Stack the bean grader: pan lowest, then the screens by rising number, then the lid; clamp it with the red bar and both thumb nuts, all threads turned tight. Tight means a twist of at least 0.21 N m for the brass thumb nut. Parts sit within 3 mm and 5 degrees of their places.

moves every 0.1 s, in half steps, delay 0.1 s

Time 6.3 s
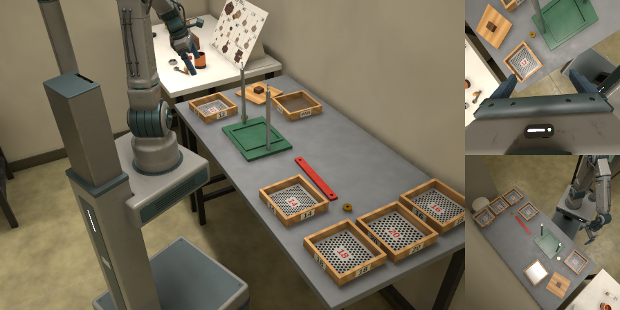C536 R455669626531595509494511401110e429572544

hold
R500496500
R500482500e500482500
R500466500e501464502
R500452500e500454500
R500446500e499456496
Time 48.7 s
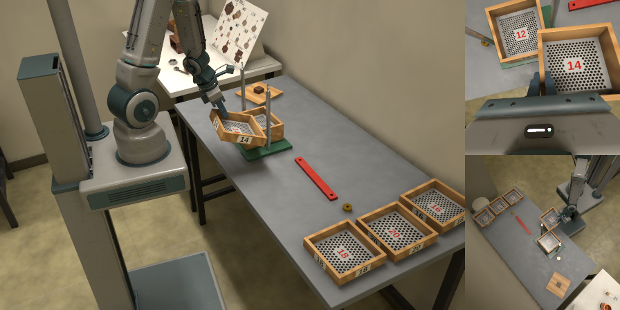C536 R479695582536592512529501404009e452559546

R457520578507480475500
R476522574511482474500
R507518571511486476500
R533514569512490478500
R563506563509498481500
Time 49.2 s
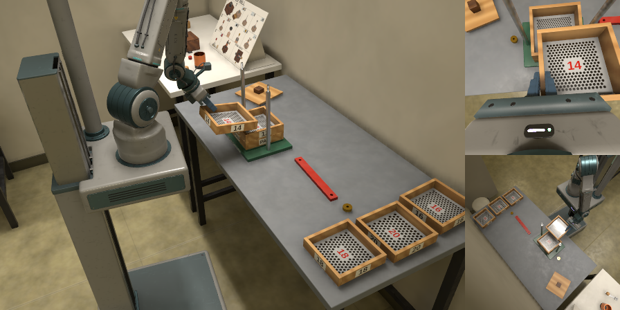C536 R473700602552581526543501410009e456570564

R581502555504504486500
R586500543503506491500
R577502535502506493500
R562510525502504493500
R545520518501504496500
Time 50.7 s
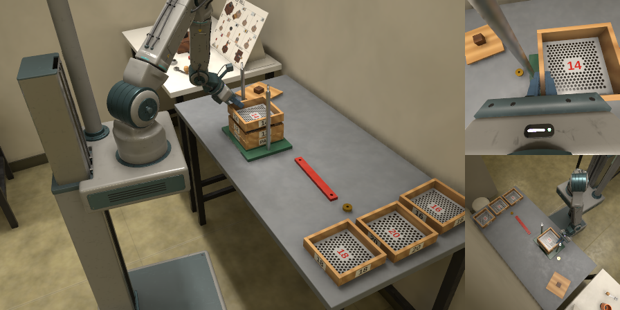C536 R497708617563573527539500408009e466583571

R500510500499498498500
R499510498
R499510498
R500510500
R500510500
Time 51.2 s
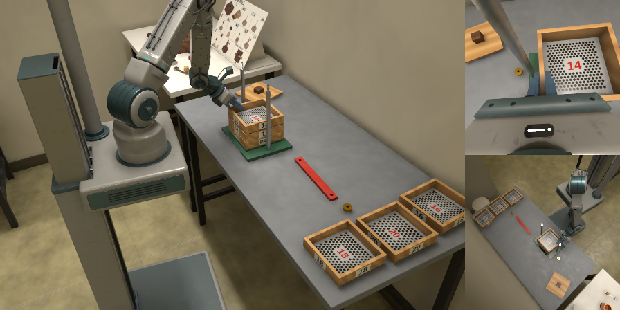C536 R497711617563573528540500408009e468586573

R499508498
R500498500
hold
hold
hold
hold
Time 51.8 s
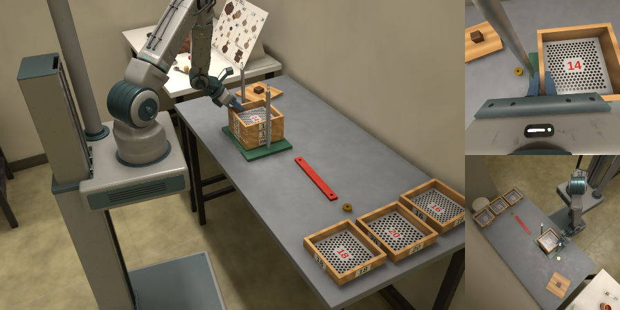C536 R497711618563573528540500408009e468586573

hold
R499500498500500500518
hold
hold
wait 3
R500470500
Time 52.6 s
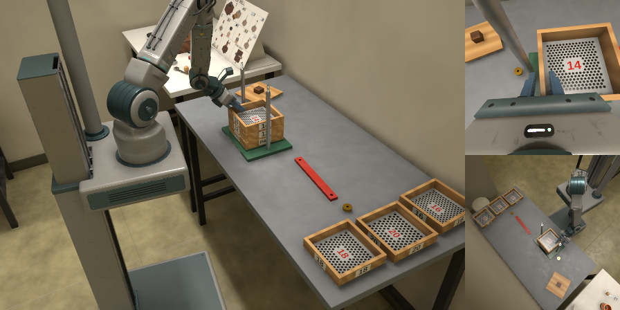C536 R497712617563573528540500408027e468586573

R501440498
R511418488
R524414476500498500500
R539412463500496500500
R548414452500496500500
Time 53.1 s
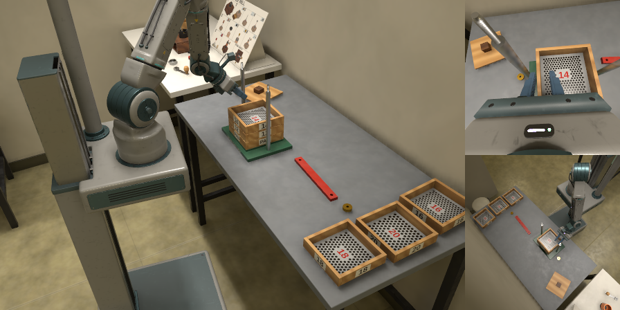C536 R501692613562573529542500409027e461569558

R559420445500496500500
R567428444500496500500
R575442444500496500500
R584452445
R591464448500498500500
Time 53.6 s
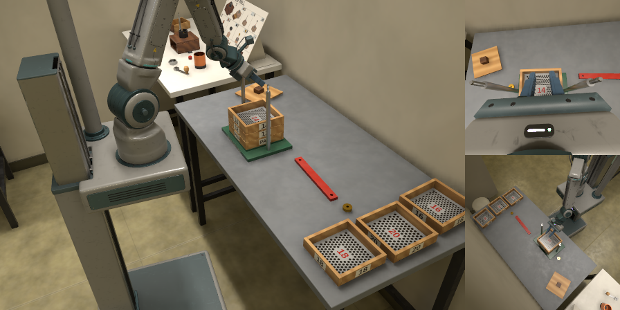C536 R519674599561573531545500411027e457559539

R595474446
R599482447
R601488449
R600494449
R599498447
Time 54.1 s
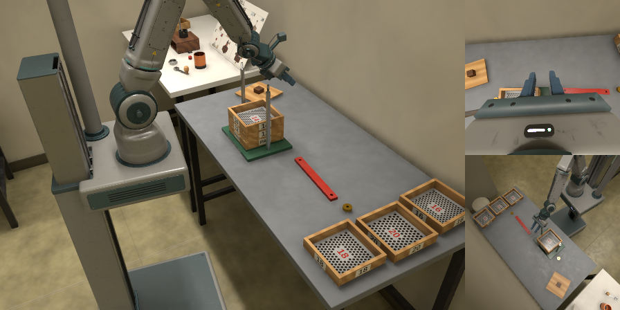C536 R548670584561573531545500411027e465560530

R596504444
R593510441501502498500
R592514437
R589518434501500498500
R586524430503500497500
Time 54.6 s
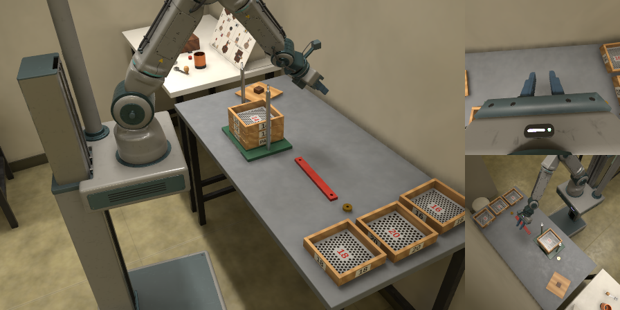C536 R570673569562572531545500411027e481568519

R583528429503500495500
R581532428503498495500
R577536429
R574538428503500495500
R574540428503500495500
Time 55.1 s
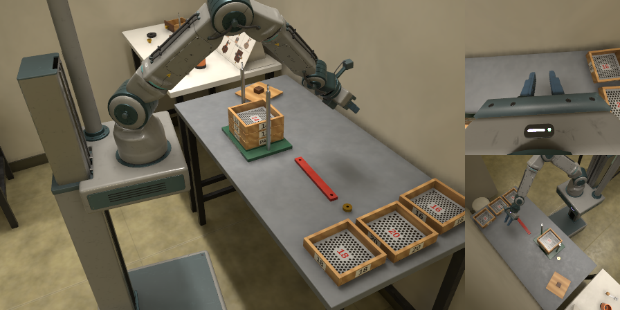C536 R592681551564569533545501411027e495583500

R572542426503500495500
R570546427503498495500
R568548427503498495500
R567550425503498495500
R565550426503498495500
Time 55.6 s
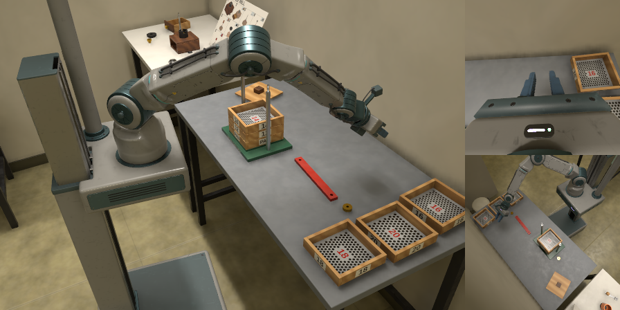C536 R612695529567566536547501412027e505604484

R564554427505498494500
R562558429504498493500
R559562432e515614466
R551562441503498495500e513612479
R543564449503500495500e511606495
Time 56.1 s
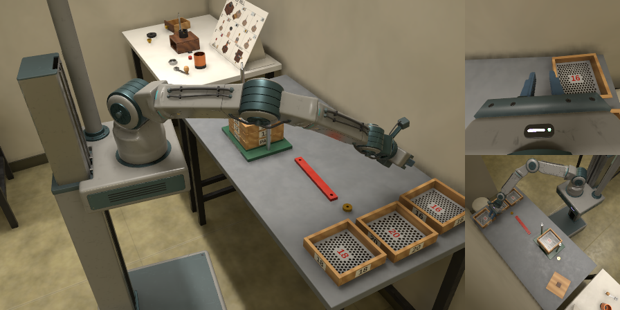C536 R626709513568562539548501412027e510632474

R529564466e509592503
R518562482501500498500
R508552491
R503542497
R500524500
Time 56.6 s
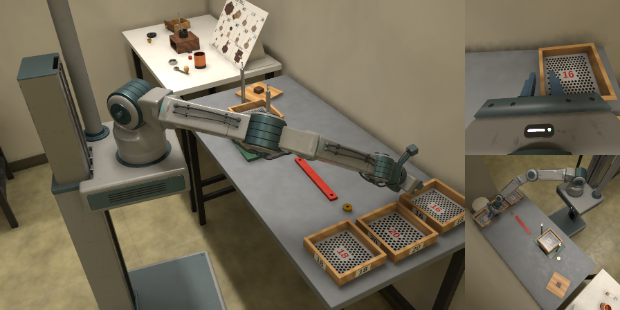C536 R631724507570560539548501412027e511651476

hold
hold
hold
R501500502
R499504504
R500508506498498501500
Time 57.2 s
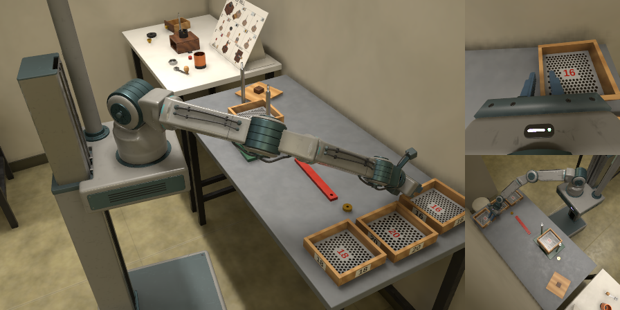C536 R631725507570560539548501412027e511652477

R499510504
R501510502
R500510500
R501512502
R499512502
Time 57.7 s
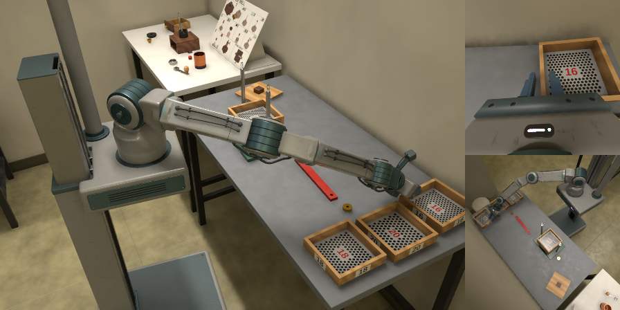C536 R631728508569561539549501413027e511655478

R498512501
R499510498
R502512499
R501512502
R500512500
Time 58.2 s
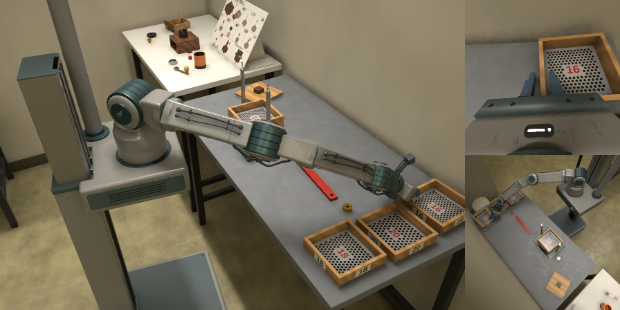C536 R631732508569561539549501413027e511658479

R499510498
R500508500
hold
hold
R500500500500500500472
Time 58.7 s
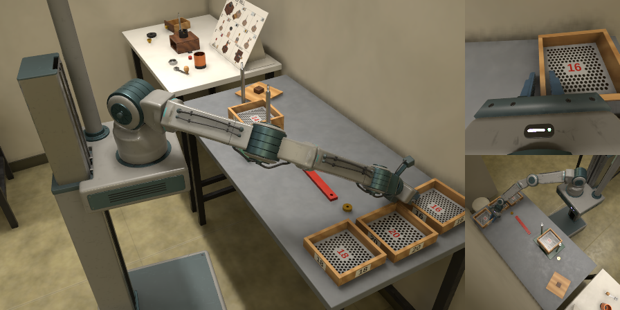C536 R631733508569561539549501413027e511659480

hold
hold
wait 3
R500474500
R500446500
R498418501
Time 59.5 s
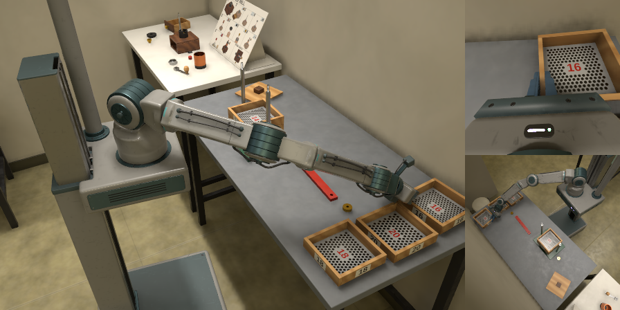C536 R631730508569561540549501413009e511654478

R489408505
R478398517499500498500
R466398527
R455404537
R450410542500500500500
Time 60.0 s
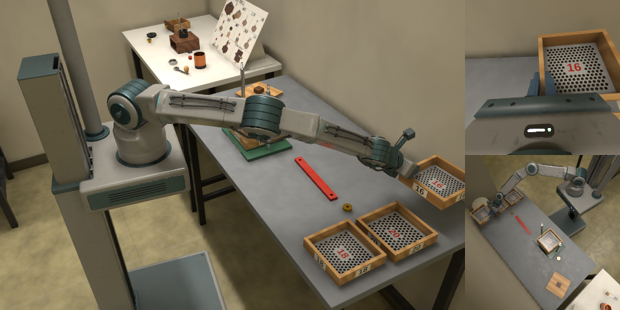C536 R624703514570560539548501412009e508626472

R445414548
R443418553499500498500
R438424556501502498500
R434430559
R431436563499500498500
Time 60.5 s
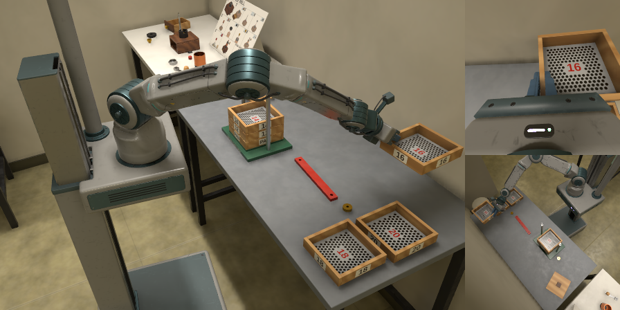C536 R610684526571560538547501412009e499600475

R428444566499500498500
R425452571
R423458571e465430544
R422464574499500498500e465434550
R421468576
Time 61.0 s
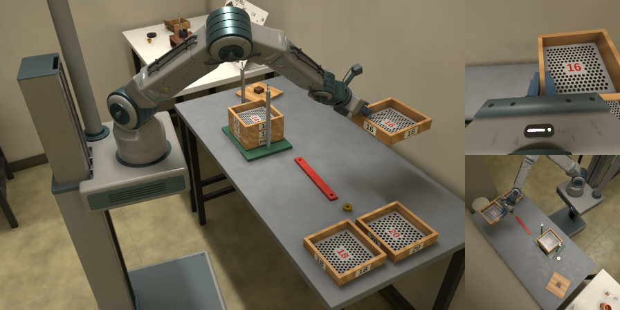C536 R590671543571559538546501411009e489581485

R421474576499502498500
R420474574
R418474573
R417474571501500498500
R418472568
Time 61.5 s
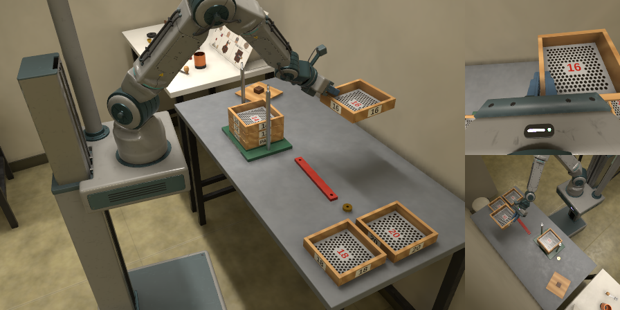C536 R566664564573558537545501411009e479568498

R418472567
R416470567499500498500
R413470566
R415468565501500498500
R415468563501500498500
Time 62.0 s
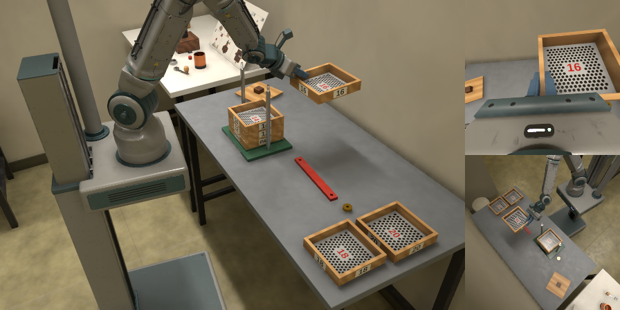C536 R546657580573558536544501410009e466558511

R413466564
R413466564499500496500
R412468562
R414472561501500498500
R412478562501500498500
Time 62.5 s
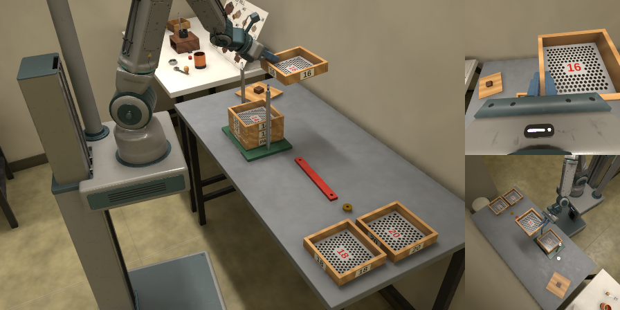C536 R523649596575556536543500410009e450553521

R411486564
R413504564
R422522559
R437550548498502501500
R455572537499502502500
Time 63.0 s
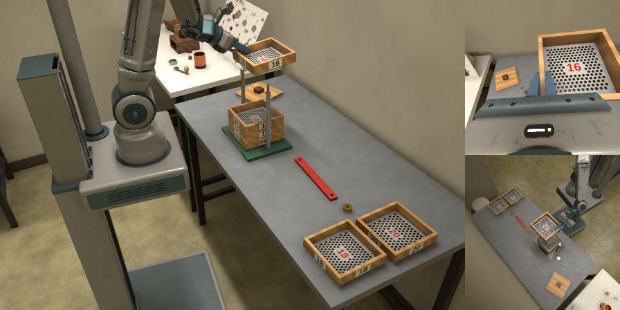C536 R501650612575555536543500410009e454556531

R476594524499502504500
R491604513497500505500
R499608504497500503500
R501606504497502503500
R502598501497502505500
